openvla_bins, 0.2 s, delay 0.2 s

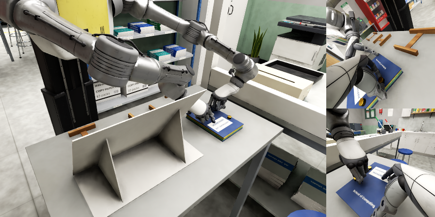R 176 34 926, 26 48 84, 81 37 -46, 71, tips 9 -10 133, 17 108 136, 7 47 81, -11 43 72. L 257 8 990, -7 84 54, 91 -18 39, 6, tips 17 -35 122, 19 -68 124, 7 -47 76, -11 -44 67. Base. Camera 565, 4 -84 -55

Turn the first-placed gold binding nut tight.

128 128 128 128 128 128 137 128 128 128 128 128 128 128 128 128 128 128 128 128 127 129 132 66 87 27 128 128 128 128 127 128 128 128 130 128 128 130 128 128 128
